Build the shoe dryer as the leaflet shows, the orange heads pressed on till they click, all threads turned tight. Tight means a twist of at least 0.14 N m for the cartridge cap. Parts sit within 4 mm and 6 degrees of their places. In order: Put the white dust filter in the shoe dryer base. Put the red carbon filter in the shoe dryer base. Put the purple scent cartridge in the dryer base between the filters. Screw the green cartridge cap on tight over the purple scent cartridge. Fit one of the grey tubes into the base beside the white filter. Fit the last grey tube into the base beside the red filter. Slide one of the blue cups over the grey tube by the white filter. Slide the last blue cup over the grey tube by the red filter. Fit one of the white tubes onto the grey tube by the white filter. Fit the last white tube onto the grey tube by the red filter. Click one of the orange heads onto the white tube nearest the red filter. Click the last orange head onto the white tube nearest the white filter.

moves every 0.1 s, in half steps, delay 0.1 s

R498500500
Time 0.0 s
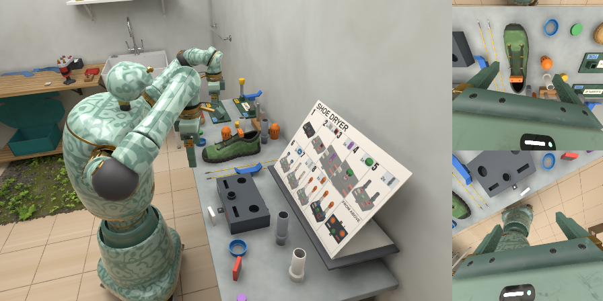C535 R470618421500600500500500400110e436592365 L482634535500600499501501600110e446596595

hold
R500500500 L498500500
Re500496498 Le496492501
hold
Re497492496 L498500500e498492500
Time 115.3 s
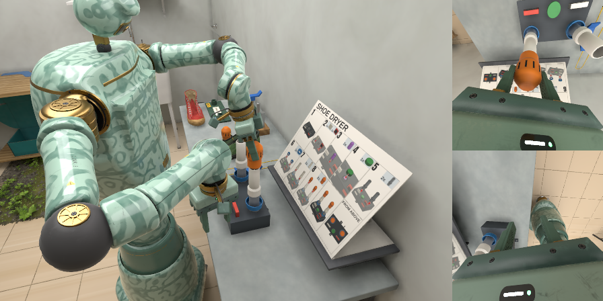C535 R486641373500600500414500450052e443577317 L516620422527596497511500599048e497563496

L498508500
L498512500
L498512500
L500510500
L500506500
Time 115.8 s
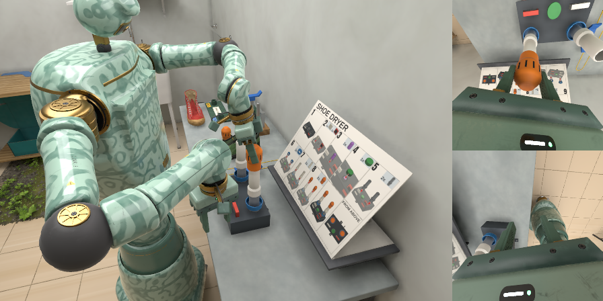C535 R486641373500600500414500450052e443577317 L516623422527596497511500599048e497564496

hold
hold
hold
L498504500
L498510500
L498514500
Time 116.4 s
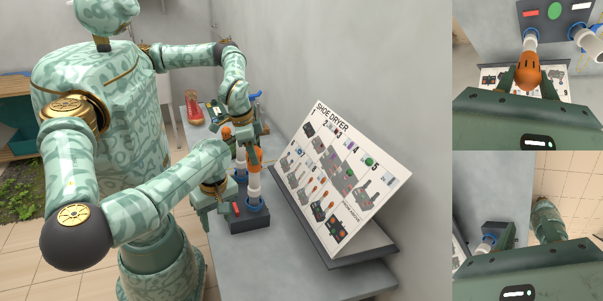C535 R486641373500600500414500450052e443577317 L516624422527596497511500599048e497566496

L498516500
L498520500
L500522500
L500524500
L498530500
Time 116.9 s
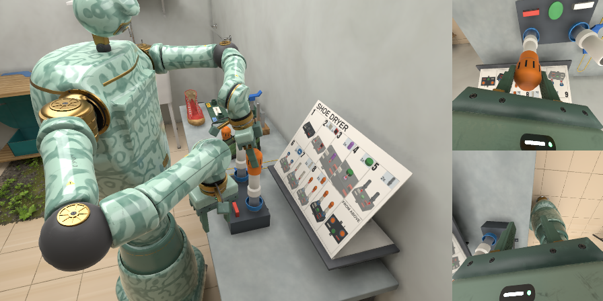C535 R486641374500600500414500450052e443577317 L516626422527596497511500599048e497567496

R500500500 L498530500
hold
hold
hold
L498508500
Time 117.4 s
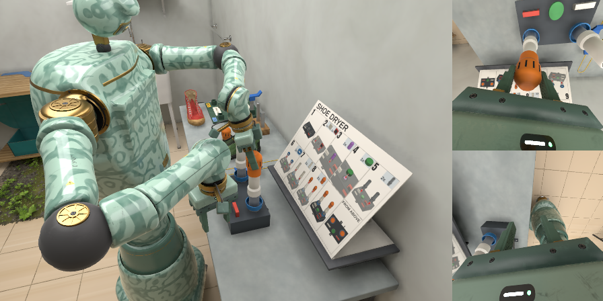C535 R485641374500600500414500450052e443577317 L516628422528596497511500599048e497568496

L500502500500500502518
L500500500
hold
hold
L498492500
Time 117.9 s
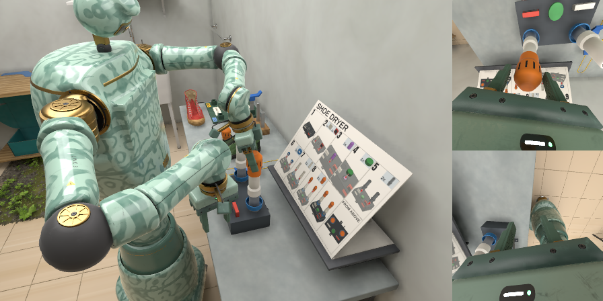C535 R486641373500600500414500450052e443577317 L516628422527596497511500599066e497568496

L500470500
L500442502
L499420513
L495414527e497448525
L491438555501500504500e499462555
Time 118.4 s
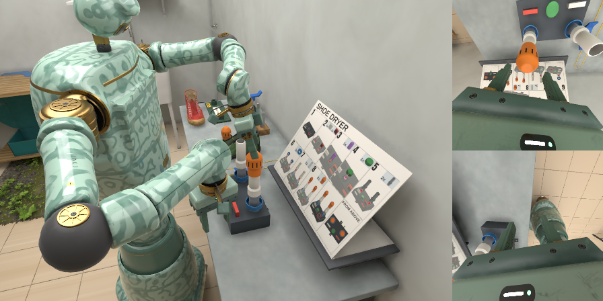C535 R486641373500600500413500450052e443577317 L515615424527596497511500599066e497560497

L486474582501500506503e502482577
L483506597502498508500e501504592
L480530600502498508500
L481538598502500508500
L481540598
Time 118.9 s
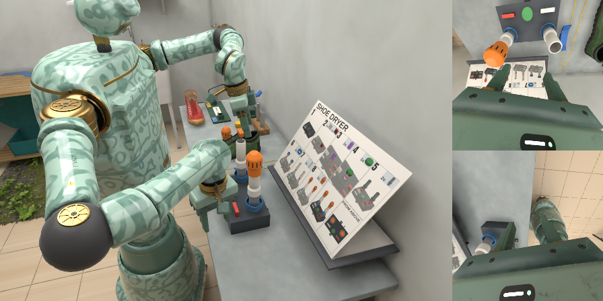C535 R486641374500600500414500450052e443577317 L511614449522598497511501599069e496559523

L479540596501500506500
L479540598502500508503
L481540598504500507500
L481540598504500507504e459536586
L481538596502500508500
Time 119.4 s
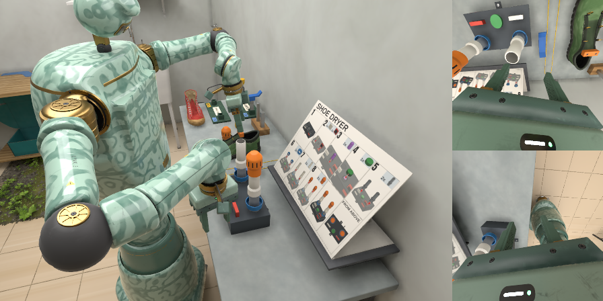C535 R486641374500600500414500450052e443577317 L507623473517599498511500599073e490564543

L481538598501500506500
L481538596501500506500
L479538596503500505500
L481538596503500505503
L481538596501498506500
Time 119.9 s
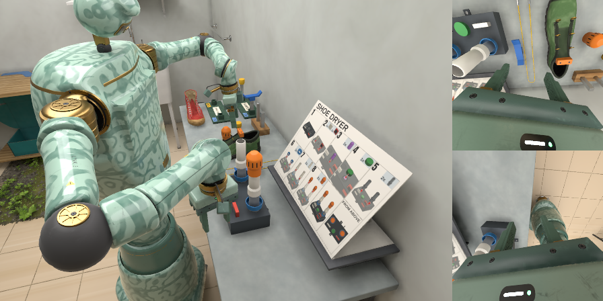C535 R486641374500600500414500450052e443577317 L502634499512599499511500599076e473573566

L481536596501500506500
L481536596501500506500
L483536595501500506500
L483536595503500505500
L481538596503500505503
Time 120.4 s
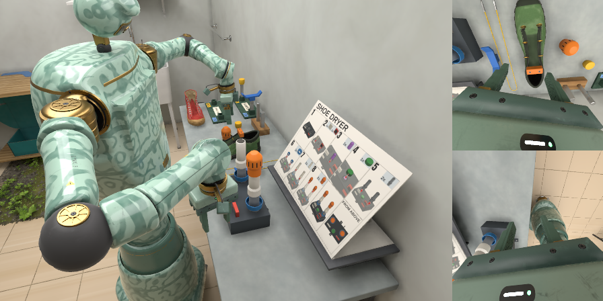C535 R486641374500600500413500450052e443577317 L497645528506600499511500599076e447576581

L481538596501500506500
L481538596501500506500
L482540591501500506500
L484550581501500506500
L487556566
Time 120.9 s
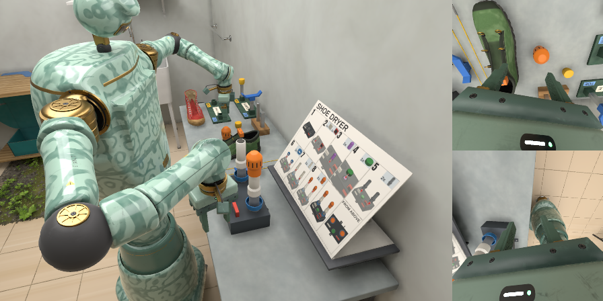C535 R486641374500600500414500450052e443577317 L493655551501600499511500599079e435574585

L490554541502500502500
L494544520
L499532506
L500522500
L500510498500500500500
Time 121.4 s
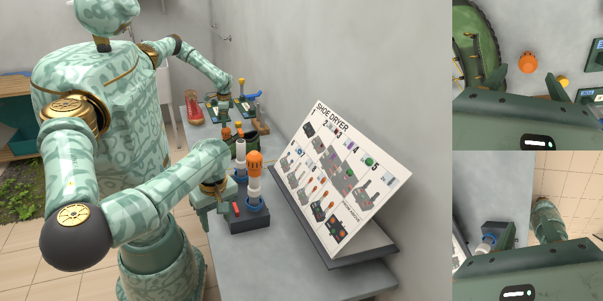C535 R486641374500600500413500450052e443577317 L491667558499600500511500599079e435576585

hold
hold
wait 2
L500522502
L503544504500500498500
L503556504
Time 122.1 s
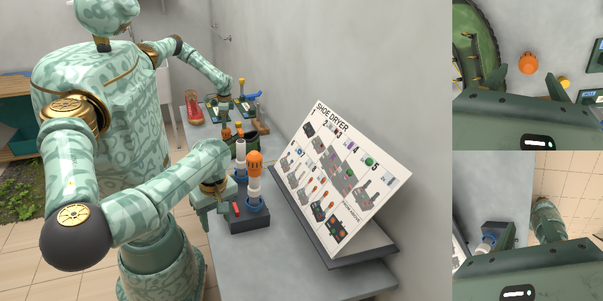C535 R486641374500600500414500450052e443577317 L491670558499600500511500599079e436577585

L500554502
L500546500
L500536498500500500483
L498524500
L500514500
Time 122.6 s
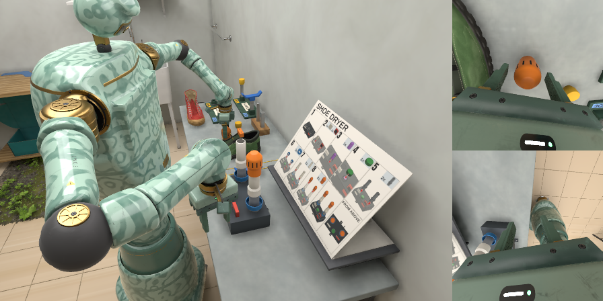C535 R486641374500600500414500450052e443577317 L492684559500600500511500599062e442582582

hold
hold
L498498500500500500460
L498498500500500500460
L500500500500500500490
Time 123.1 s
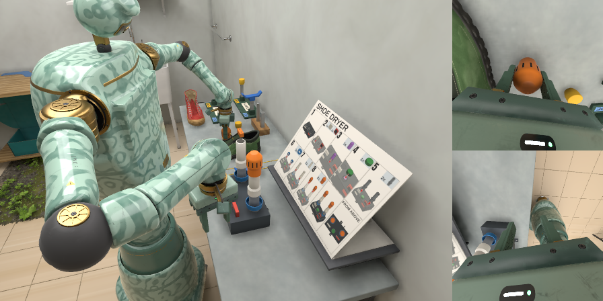C535 R486641374500600500413500450052e443577317 L492685559500600500511500599048e443583582

L500500500500500500490
L500498500500500500490
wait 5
L498472500
L500442498
L499418496
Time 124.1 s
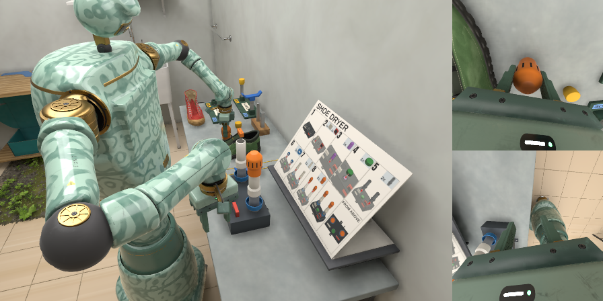C535 R486641374500600500414500450052e443577317 L492681559500600500511500599048e442582583

L500406492
L504402479
L507406466
L508414447
L509426433
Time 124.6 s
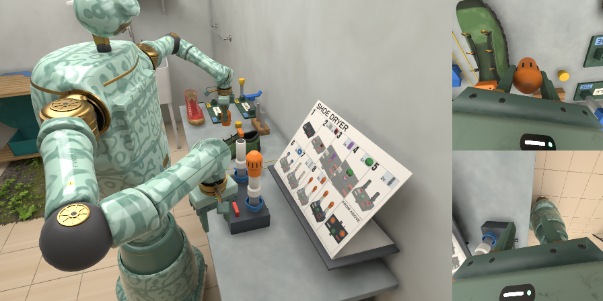C535 R486641374500600500413500450052e443577317 L493654551500600500511500599048e434574585

L512438420
L514450409e555500489
L515458405
L515460405
L513464403
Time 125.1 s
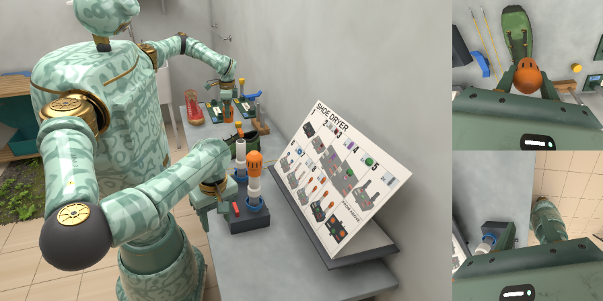C535 R486641374500600500414500450052e443577317 L496641528499600501511500599048e449575581

L513464403
L515462403
L513462405
L513462405
L513462405
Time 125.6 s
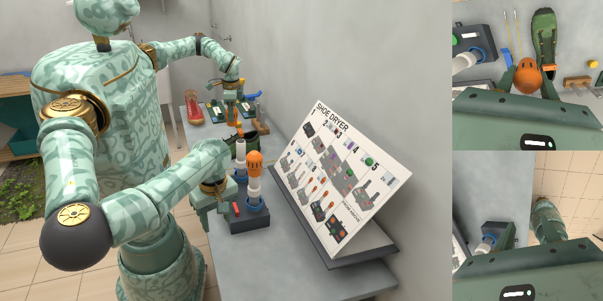C535 R486641374500600500414500450052e443577317 L500630502499600501511499599048e471572567

L513464405498500498500
L513464405
L513462403
L513462405
L512468410
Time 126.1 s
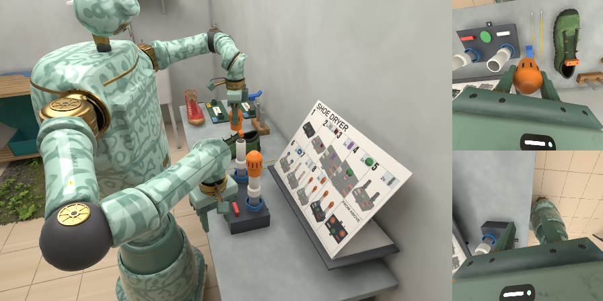C535 R486641374500600500414500450052e443577317 L504620476499600500511500599048e488564546

L511476416
L509492435498500500500
L506508458
L502516481
L501516496
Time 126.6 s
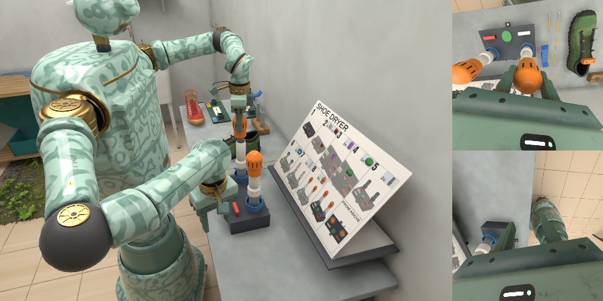C535 R486641373500600500414500450052e443577317 L506619460499600500511500599048e494563532

L498510502
hold
L500500500
hold
hold
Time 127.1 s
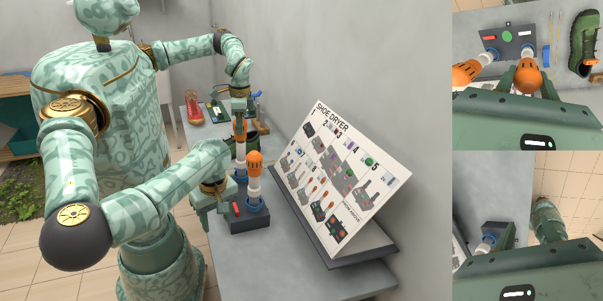C535 R486641373500600500414500450052e443577317 L506621460499600499511501599048e494564532

hold
L500508500502500500500
L500516498
L500516498
L500512500
L500510500
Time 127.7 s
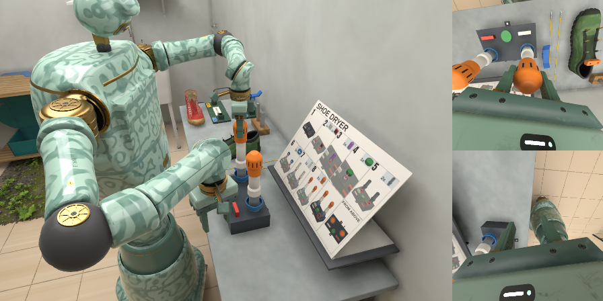C535 R486641373500600500413500450052e443577317 L506624460499600501511500599048e494566531

L498510500
L498506500
hold
hold
L498506500
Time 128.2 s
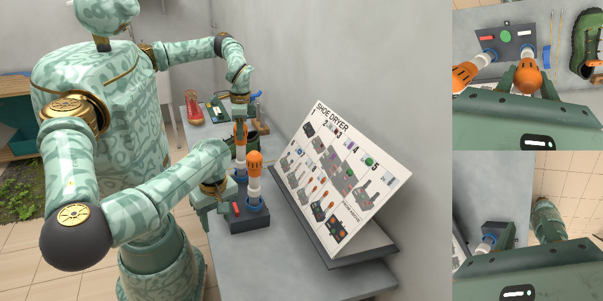C535 R486641373500600500414500450052e443577317 L506626460499600500511500599048e494567531

L498512500
L498514500
L498516500500500502500
L500516500
L500518500
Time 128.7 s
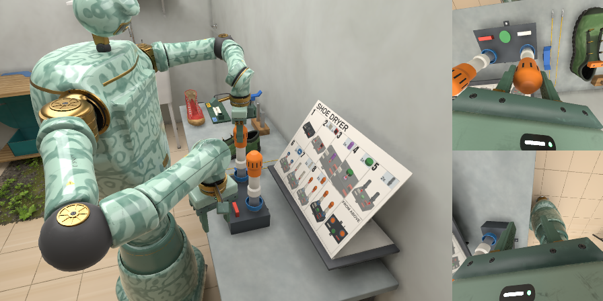C535 R486641374500600500414500450052e443577317 L506628460499600500511500599048e495568531

L498524500
L498530502
L498526502
hold
hold
L498508502
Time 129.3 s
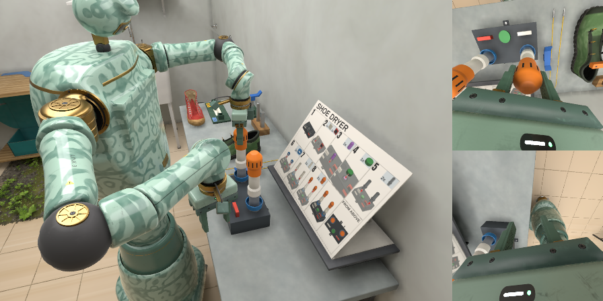C535 R485641374500600500414500450052e443577317 L506631460499600500511500599048e495570531

L498500502500500502518
hold
L498498500
hold
L498494500
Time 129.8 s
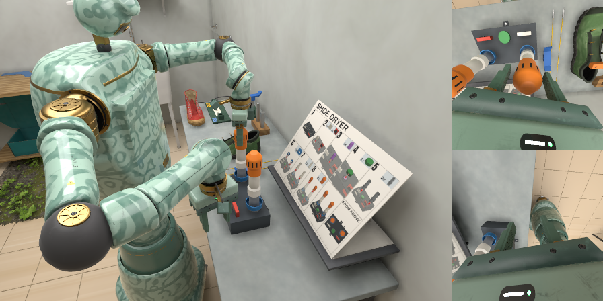C535 R486641374500600500414500450052e443577317 L506630460498600500511500599066e495570531

L500470500
L498440500
L493416506e493448507
L483410516
L461438539
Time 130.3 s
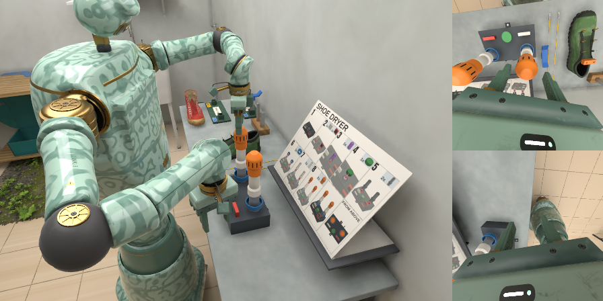C535 R486641373500600500413500450052e443577317 L505616461499600500511500599066e494562532

L443478561
L442514575
L454536583
L478546590
L501548594
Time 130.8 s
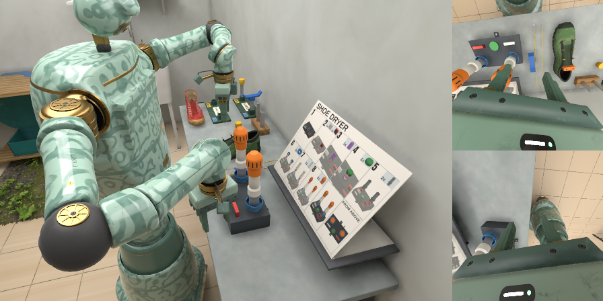C535 R486641373500600500414500450052e443577317 L493617482499600500511500599066e483560553

L514548587e447548572
L517548574
L514544550
L508536527
L502520510
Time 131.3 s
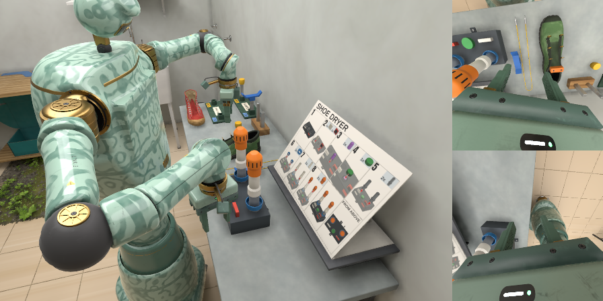C535 R486641374500600500413500450052e443577317 L496629498498600500511500599066e473569565

L500506502
hold
hold
hold
hold
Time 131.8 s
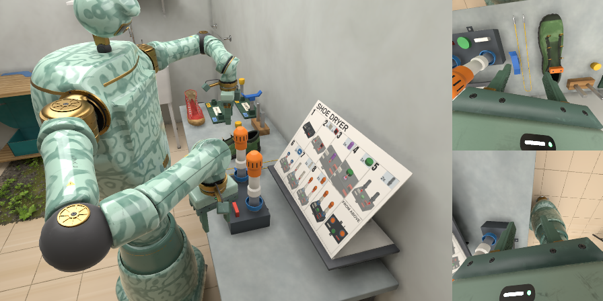C535 R486641374500600500413500450052e443577317 L496630499498600500511500599066e473571566

hold
hold
hold
hold
hold
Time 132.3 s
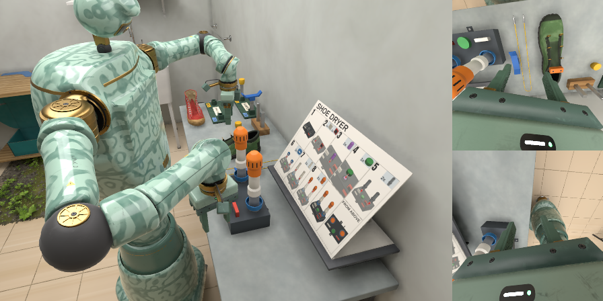C535 R486641374500600500414500450052e443577317 L496630499498600500511500599066e473571566

done
